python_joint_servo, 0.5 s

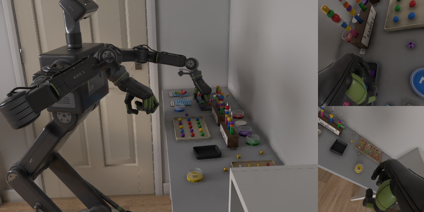R joints 82 80 -58 132 81 -81 43, 390 -285 239, 0 1 -100, 99 16 0, 13, tips 17 27 106, 18 67 107, 7 44 74, -10 40 66, -21 39 60. L joints 56 73 -64 79 97 -58 -34, 477 461 21, -14 10 -99, -82 55 17, 11, tips 17 -29 106, 18 -66 108, 6 -43 74, -10 -40 66, -21 -39 59. Torso joints 374. Base. Camera 729 -1329 660, -24 91 -34, 97 25 -4
right.servo_j([1.434, 1.404, -1.005, 2.305, 1.409, -1.418, 0.744])
right.gripper.move(0.013)
right.move_thumb(0.017, 0.027, 0.106)
right.move_index(0.018, 0.067, 0.107)
right.move_middle(0.007, 0.044, 0.074)
right.move_ring(-0.010, 0.040, 0.066)
right.move_little(-0.021, 0.039, 0.060)
left.servo_j([0.974, 1.270, -1.112, 1.385, 1.687, -1.020, -0.595])
left.gripper.move(0.011)
left.move_thumb(0.017, -0.029, 0.106)
left.move_index(0.018, -0.066, 0.108)
left.move_middle(0.006, -0.043, 0.074)
left.move_ring(-0.010, -0.040, 0.066)
left.move_little(-0.021, -0.039, 0.059)
torso.move(0.374)
base.move(0.000, 0.000, 0.000)

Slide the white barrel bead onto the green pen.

right.servo_j([1.434, 1.403, -1.006, 2.304, 1.408, -1.419, 0.745])
right.move_ring(-0.010, 0.041, 0.065)
left.servo_j([0.951, 1.255, -1.116, 1.361, 1.692, -0.995, -0.614])
left.move_index(0.018, -0.065, 0.108)
left.move_middle(0.006, -0.044, 0.074)
left.move_ring(-0.010, -0.040, 0.065)
